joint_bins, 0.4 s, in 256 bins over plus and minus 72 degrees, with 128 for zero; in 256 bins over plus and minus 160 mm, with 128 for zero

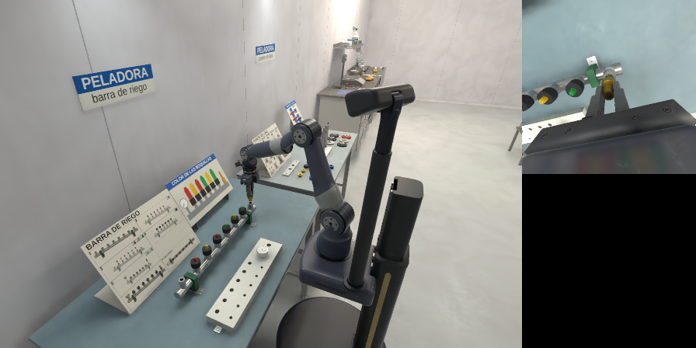R joints 13 32 81 0 66 -13, 516 -100 160, 1 0 -100, 0 -100 0, 18. Torso joints 505. Base. Camera -69 985 925, 38 -80 -47, -90 -43 -1

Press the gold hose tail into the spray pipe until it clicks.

128 130 130 128 124 128 20 128 128 128 128
